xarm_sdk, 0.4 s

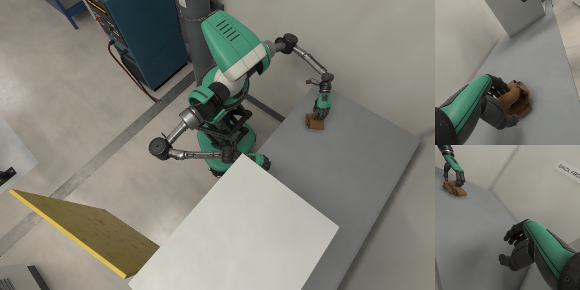R 449 -233 966, 30 22 -93, 75 55 37, 32, tips 15 23 124, 21 70 125, 4 70 125, -13 71 122, -27 72 109. L 507 286 848, 11 -19 -98, -52 82 -22, 56, tips 15 -11 124, 21 -82 125, 4 -83 125, -12 -83 122, -28 -85 110. Base. Camera 539 -602 1993, -30 28 -91, 76 65 -5
right.set_servo_cartesian([448.7, -232.8, 966.2, 158.2, 0.2, 126.3])
right.set_gripper_position(279)
right.move_thumb(14.6, 23.5, 124.2)
right.move_index(20.9, 70.2, 125.1)
right.move_middle(4.0, 69.7, 125.1)
right.move_ring(-12.6, 70.6, 121.6)
right.move_little(-27.5, 72.4, 109.1)
left.set_servo_cartesian([506.6, 286.2, 848.0, -167.4, -0.3, -147.5])
left.set_gripper_position(499)
left.move_thumb(15.0, -11.2, 124.2)
left.move_index(21.4, -82.4, 125.2)
left.move_middle(3.9, -82.9, 125.3)
left.move_ring(-12.5, -82.9, 121.8)
left.move_little(-27.6, -85.3, 109.6)
base.move(0.0, 0.0, 0.0)

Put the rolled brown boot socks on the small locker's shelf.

right.set_servo_cartesian([448.8, -232.5, 966.3, 158.2, 0.2, 126.3])
right.set_gripper_position(282)
right.move_thumb(14.8, 23.4, 124.2)
right.move_index(20.9, 70.3, 125.0)
right.move_middle(4.1, 70.3, 125.1)
right.move_ring(-12.6, 71.2, 121.6)
right.move_little(-27.5, 73.0, 109.1)
left.set_servo_cartesian([503.4, 290.9, 843.2, -165.6, -0.2, -147.6])
left.set_gripper_position(638)
left.move_thumb(15.0, -3.5, 124.2)
left.move_index(21.4, -89.9, 125.2)
left.move_middle(3.9, -90.2, 125.3)
left.move_ring(-12.5, -90.4, 121.8)
left.move_little(-27.1, -90.9, 108.8)
